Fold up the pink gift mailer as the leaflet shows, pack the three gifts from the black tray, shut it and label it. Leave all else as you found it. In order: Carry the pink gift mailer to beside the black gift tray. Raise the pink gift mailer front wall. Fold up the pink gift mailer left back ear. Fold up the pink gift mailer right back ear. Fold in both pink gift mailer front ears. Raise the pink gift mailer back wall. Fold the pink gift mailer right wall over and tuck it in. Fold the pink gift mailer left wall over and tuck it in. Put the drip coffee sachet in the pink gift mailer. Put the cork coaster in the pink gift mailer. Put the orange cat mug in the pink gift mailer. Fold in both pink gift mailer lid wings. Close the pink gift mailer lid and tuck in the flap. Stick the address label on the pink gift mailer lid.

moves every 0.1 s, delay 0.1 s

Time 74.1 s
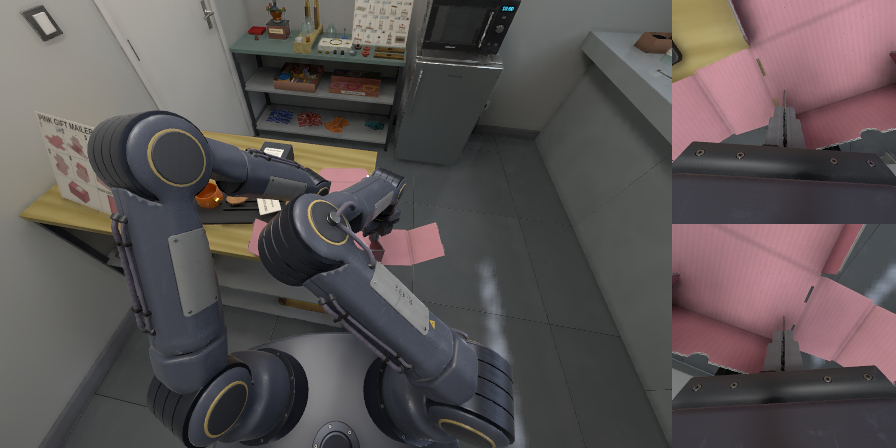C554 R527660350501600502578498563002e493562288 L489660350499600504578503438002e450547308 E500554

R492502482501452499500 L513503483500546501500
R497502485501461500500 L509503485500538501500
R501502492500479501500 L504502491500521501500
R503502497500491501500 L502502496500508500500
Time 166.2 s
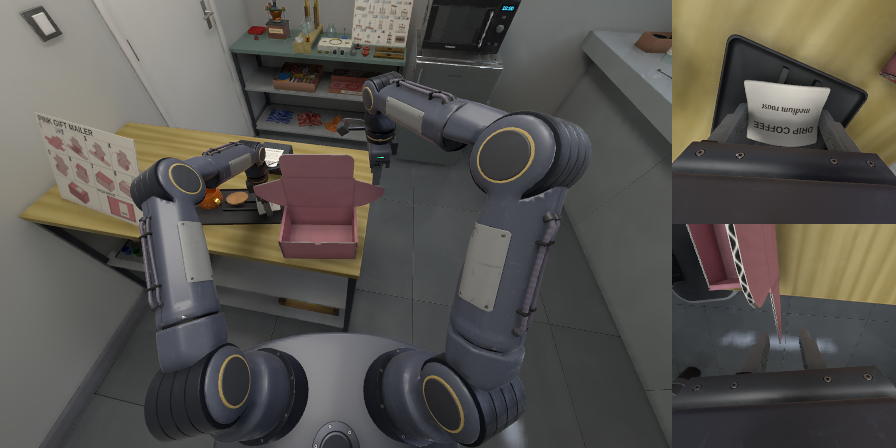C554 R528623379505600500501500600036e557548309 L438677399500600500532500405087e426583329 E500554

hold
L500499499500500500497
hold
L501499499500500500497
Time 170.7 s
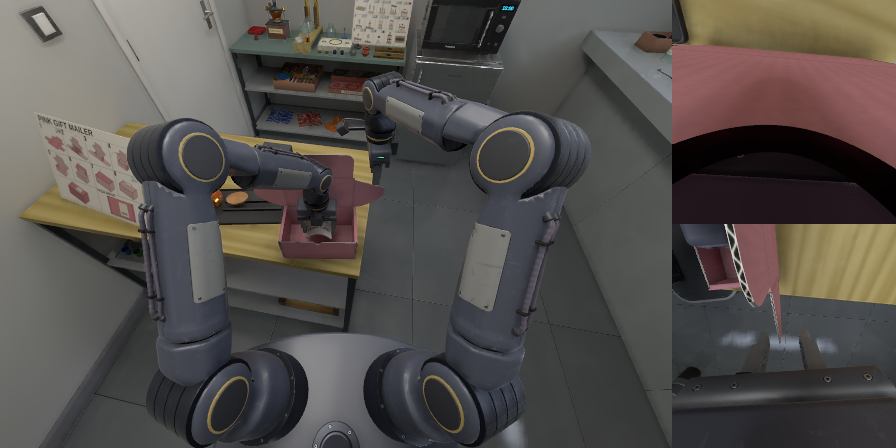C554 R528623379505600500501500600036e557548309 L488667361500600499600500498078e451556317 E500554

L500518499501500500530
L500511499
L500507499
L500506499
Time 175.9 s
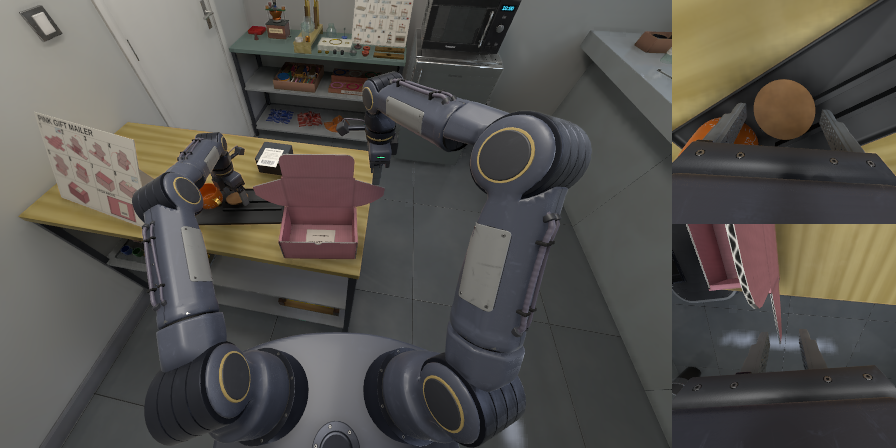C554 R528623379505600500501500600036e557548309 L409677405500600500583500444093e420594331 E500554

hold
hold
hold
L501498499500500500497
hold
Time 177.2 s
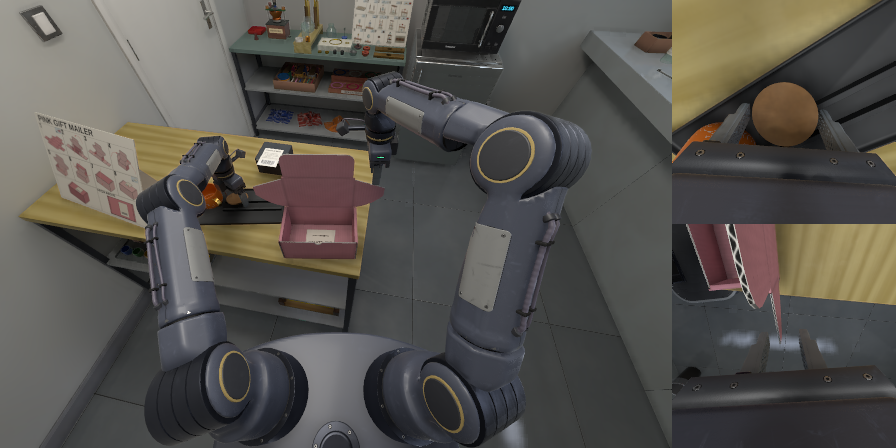C554 R528623379505600500501500600036e557548309 L409678405500600500583500444081e420595331 E500554

L501499499500500500497
hold
L501499498500500500497
hold
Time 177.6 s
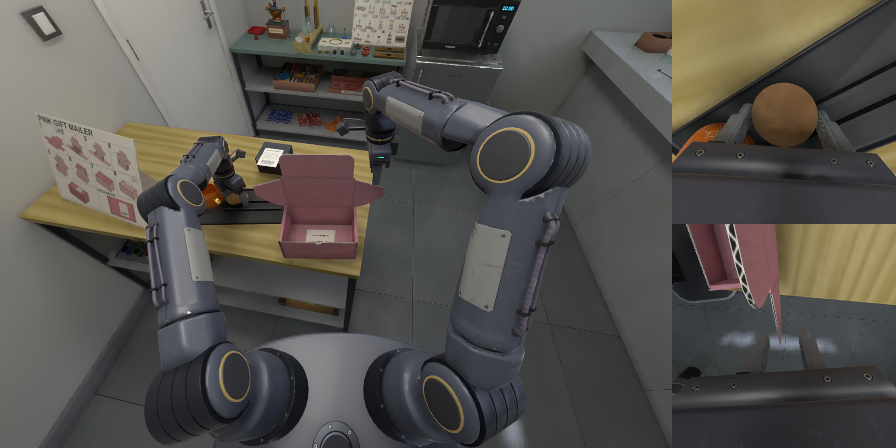C554 R528623379505600500501500600036e557548309 L409678405500600500583500444076e420595331 E500554

L500497499
L500485499501500500497
L501471499
L501464498
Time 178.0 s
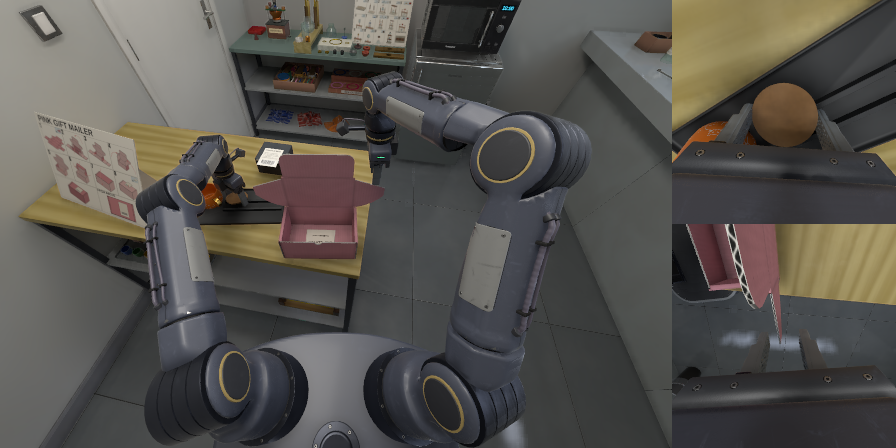C554 R528623379505600500501500600036e557548308 L409674405500600500583500444076e420591329 E500554

L502466494
L504469484500498500500
L506471472501496500500e489458477
L508473460502495499500
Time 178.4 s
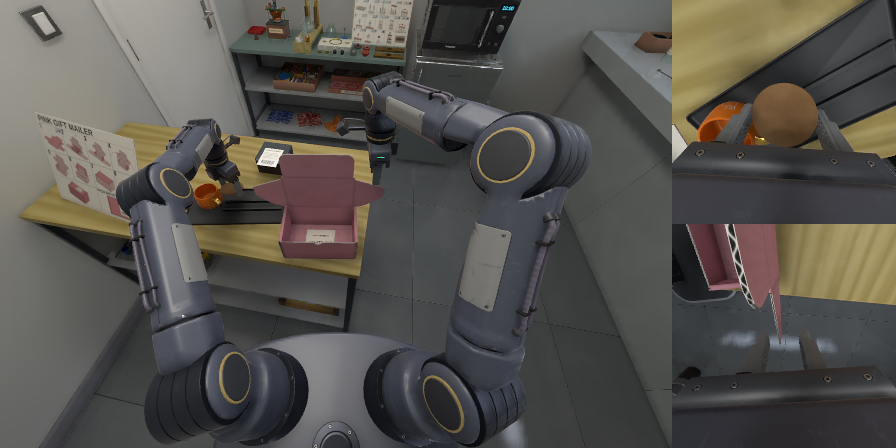C554 R528623379505600500501500600036e557548308 L410660401500600501584501445076e418577322 E500554

L510477453502494499500
L511478450502494499500
L512478449502493499500
L515480452502493499500
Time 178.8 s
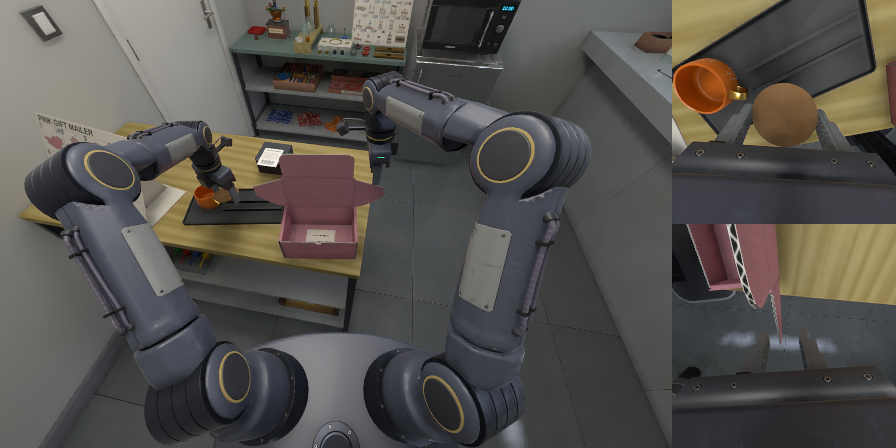C554 R528623379505600500501500600036e557548309 L414651384500600504588502452076e415560309 E500554

L521482456502493499500
L533488465503491499500
L545493473503490498500
L551495478503489498500
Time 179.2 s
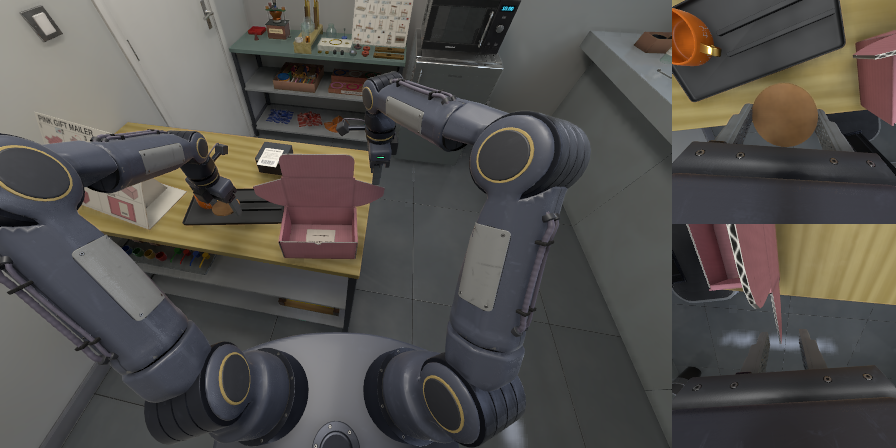C554 R528623379505600500501500600036e557548309 L423644366501600509593503463076e417546293 E500554

L551496481504489499500
L552497484504490499500
L553499489503491498500
L554501496503492498500
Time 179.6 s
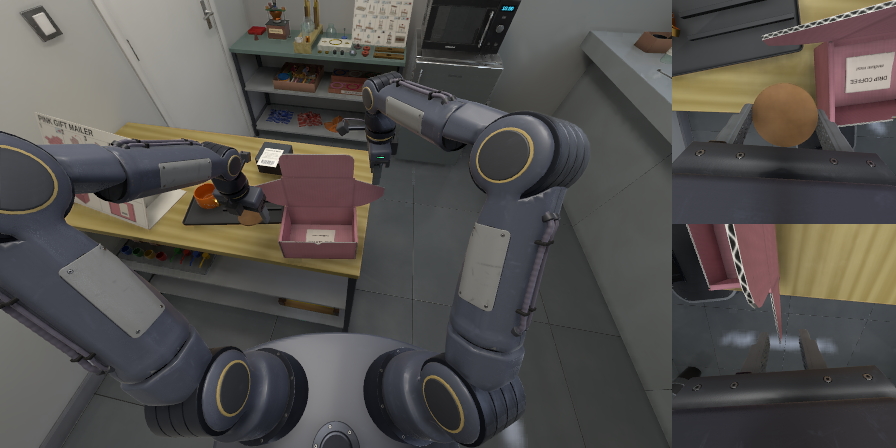C554 R528623379505600500501500600036e557548309 L448642358501599516598502480076e426539288 E500554

L555503503503493499500
L555503506502493499500
L556503506502493499500
L553504505503493499500
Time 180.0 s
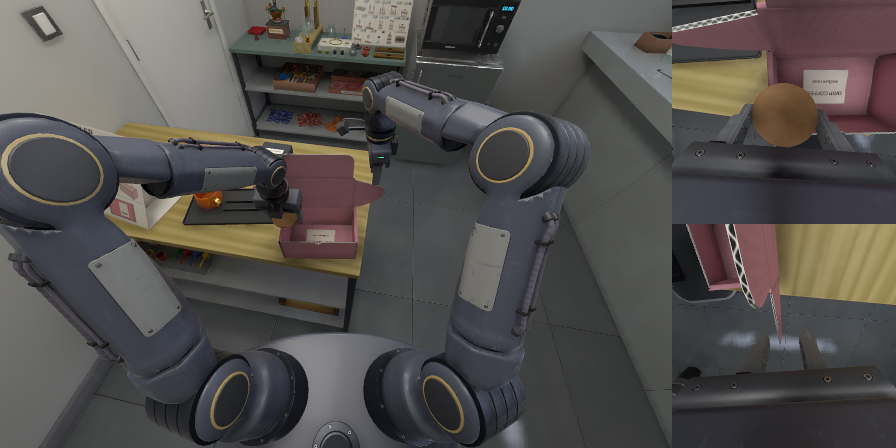C554 R528623379505600500501500600036e557548309 L469643359501598519599501489076e435540294 E500554

L551504505503493499500
L531502503502496499500e518505511
L511500500
hold
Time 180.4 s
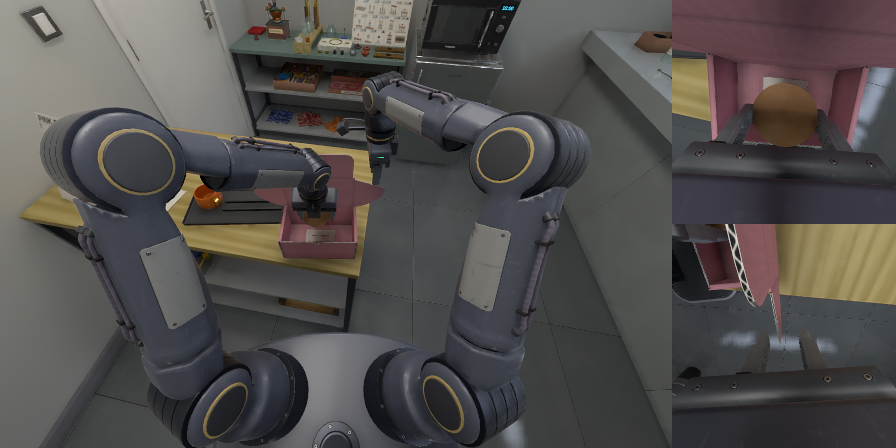C554 R528623379505600500501500600036e556548309 L488645361499597522600501498076e447542300 E500554

L499499499
hold
hold
L499499499
L498499500
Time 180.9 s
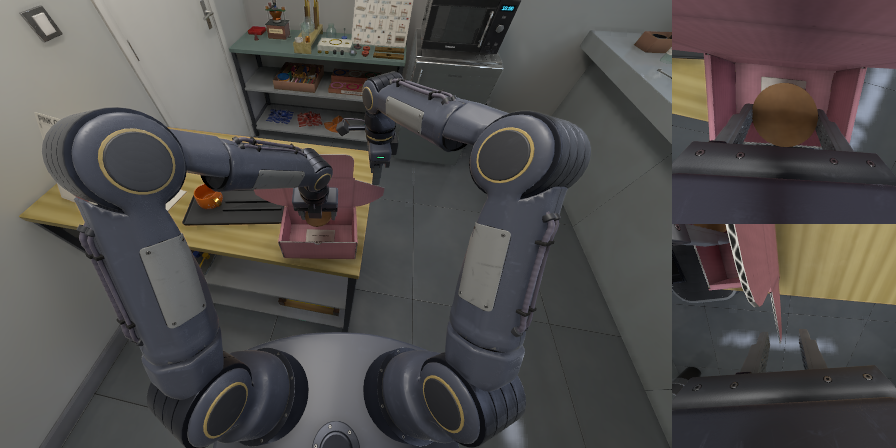C554 R528623379505600500501500600036e557548309 L488645361500597522600501498076e447542300 E500554

hold
hold
hold
L500520500500500500495
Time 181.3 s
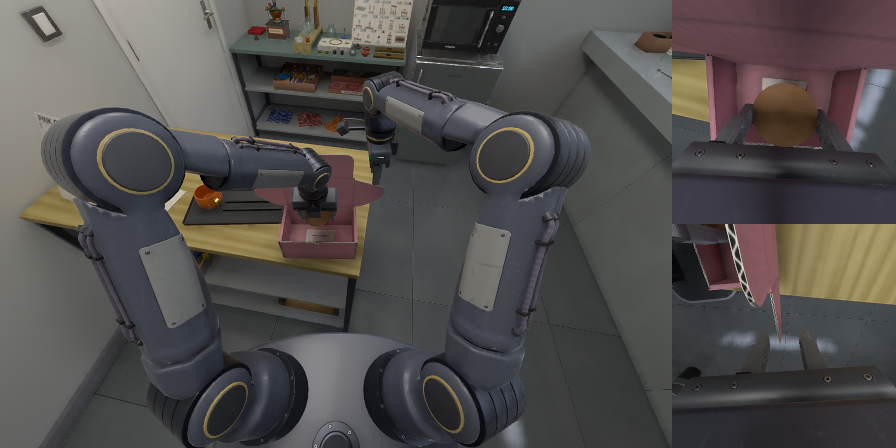C554 R528623379505600500501500600036e557548309 L488645361500597522600500498076e446542300 E500554

L499541501
L499548501
L500545500
L500537500
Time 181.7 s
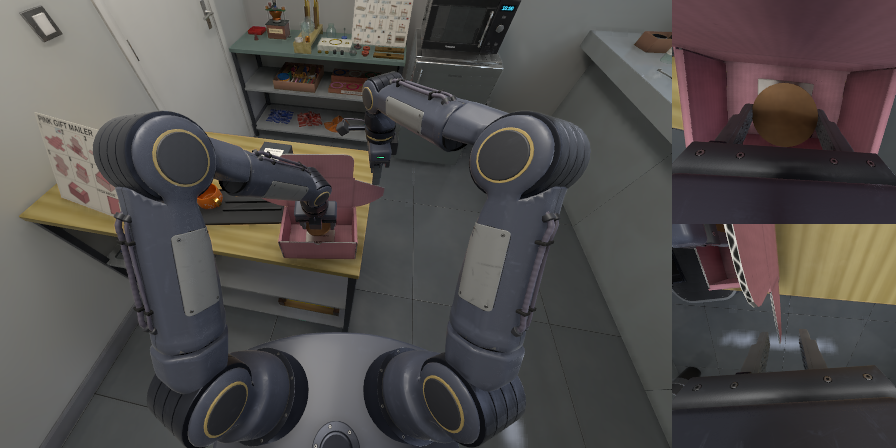C554 R528623379505600500501500600036e557548309 L488664362500598522600501498075e453549309 E500554

L500528499
L500524499
L500521499
L500512499
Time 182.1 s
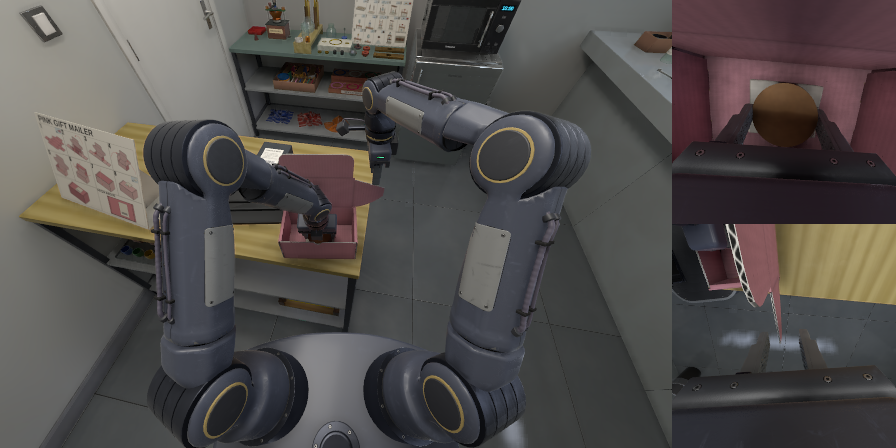C554 R528623379505600500501500600036e557548309 L488674362500598522600501498075e457553313 E500554

L500503499500500500520
hold
hold
hold
hold
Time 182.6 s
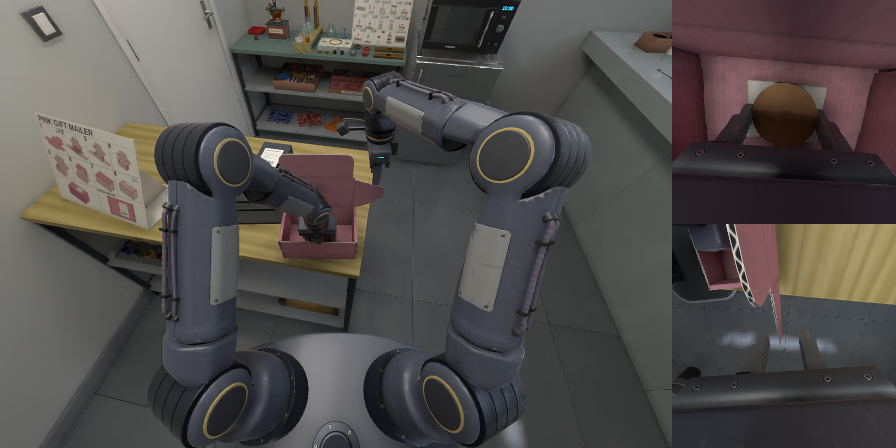C554 R528623379505600500501500600036e557548309 L488676362500598522600500498082e459555315 E500554

hold
L500496499
L500478498
L500459498
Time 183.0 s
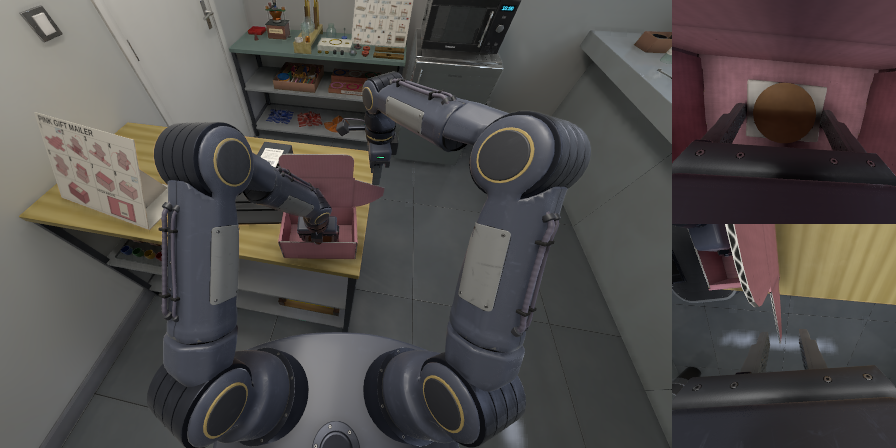C554 R528623379505600500501500600036e557548309 L488675362500598522600501498095e457553313 E500554

L500450497
L499450497
L497453497e478484479
L494457497500500500515
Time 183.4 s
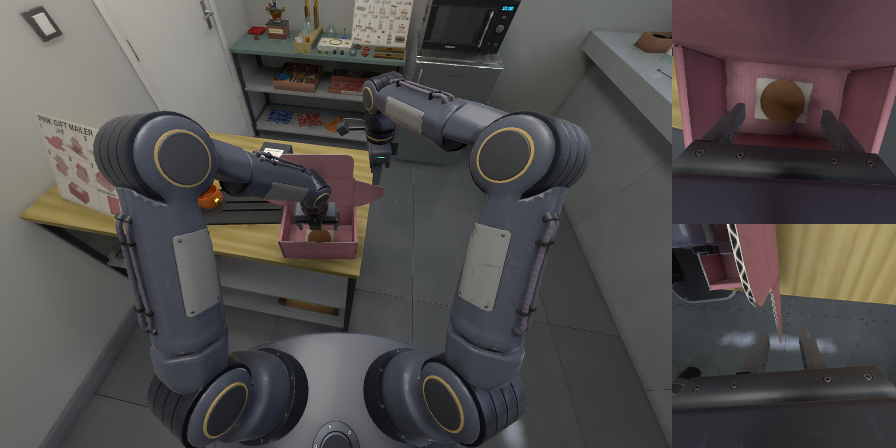C554 R528623379505600500501500600036e557548309 L487654361500597522600500498095e448544303 E500554

L481467496500498500500
L468478495499497500500
L456490494499496500500
L449497494499495500500
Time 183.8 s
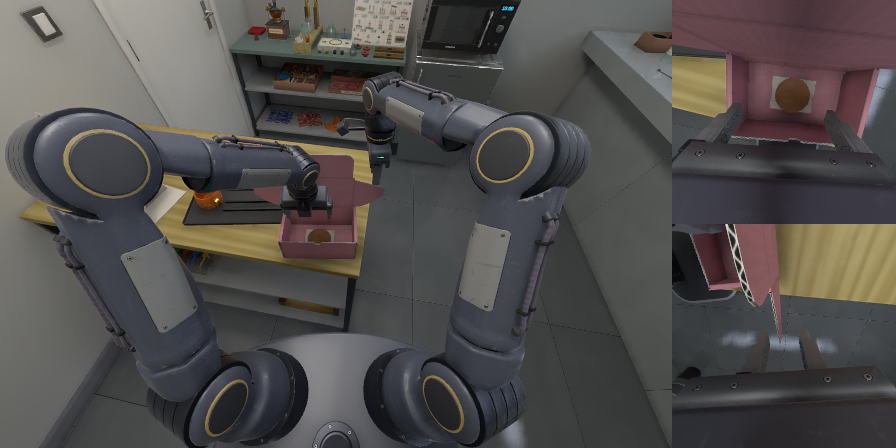C554 R528624379505600500501500600036e557548309 L480642360500598522600500500110e441540296 E500554

L446500493499495500500
L447500493498495500500
L446500495498495500500
L446500498499495500500
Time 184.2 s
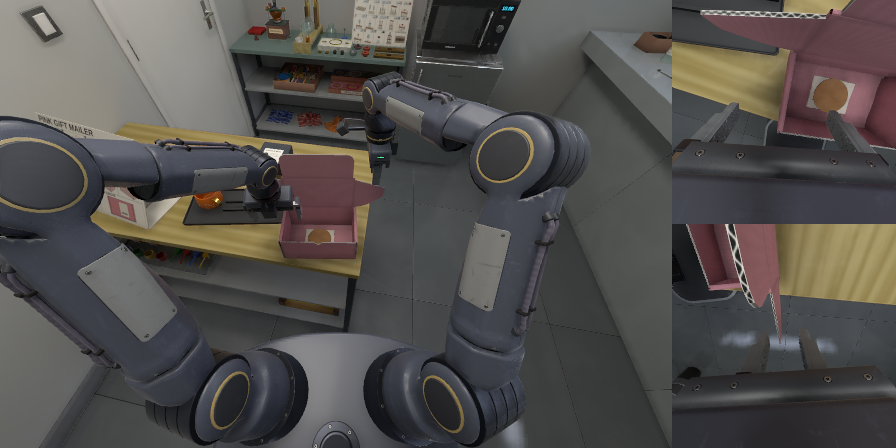C554 R528623379505600500501500600036e557548309 L454642357498598520600500509110e429538287 E500554

L447501504499495500500
L447502510498494500500
L448502513498494500500
L448502513498494500500
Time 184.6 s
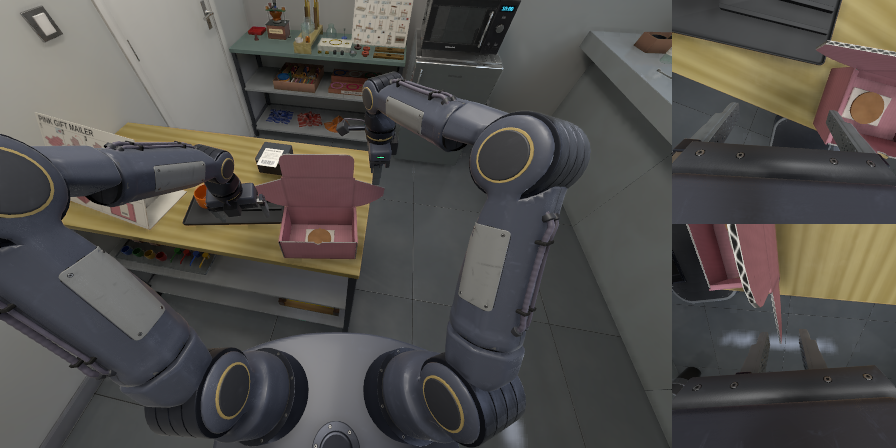C554 R528623379505600500501500600036e557548309 L434642360498598517599500516110e424539286 E500554

L448502513499494500500
L449503514499494500500
L454504519499494500500
L458506525499494500500
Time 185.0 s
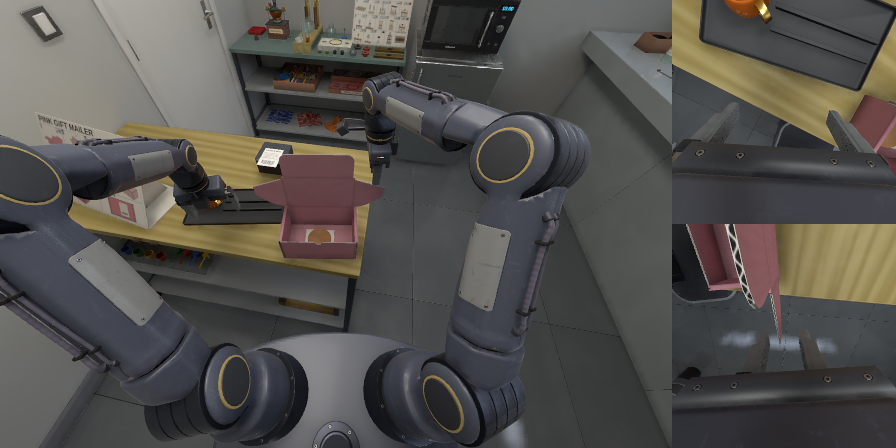C554 R528623379505600500501500600036e557548309 L409644367497599514597499525110e417546293 E500554

L467509533499494500500
L475511540499495500500
L478513546499495500500
L479512546499495500500
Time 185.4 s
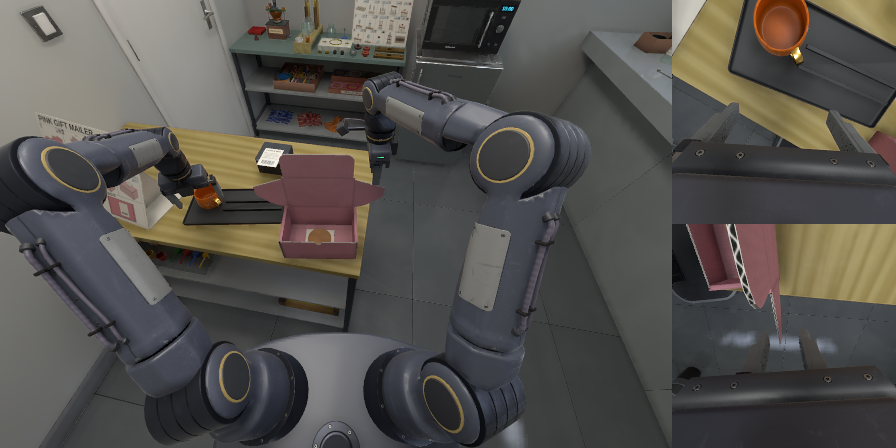C554 R528623379505600500501500600036e557548309 L396648380497599512595499532110e414555304 E500554

L481511542499495501500
L483509537499495501500
L487507529
L493503515501498500500
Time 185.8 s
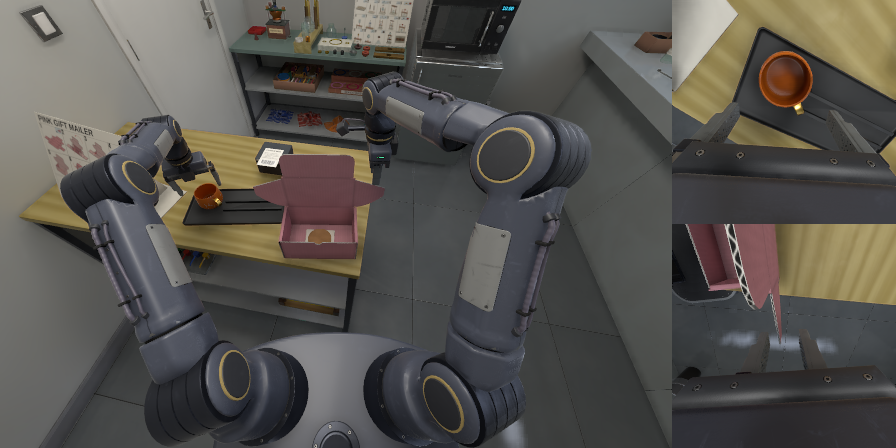C554 R528624379505600500501500600036e557548309 L387653398496600509592500539110e414575320 E500554

L498499504
hold
hold
hold
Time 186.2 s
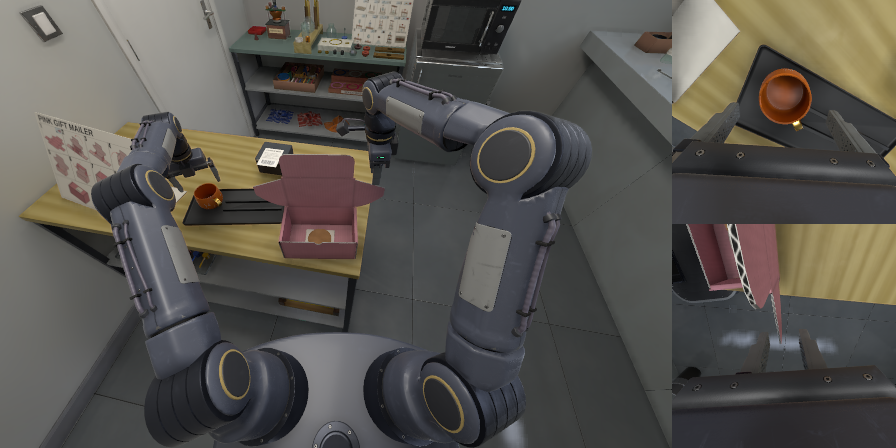C554 R528623379505600500501500600036e557548309 L385654402496599509591500541110e414582324 E500554

hold
L502498498
L503498498
hold
hold
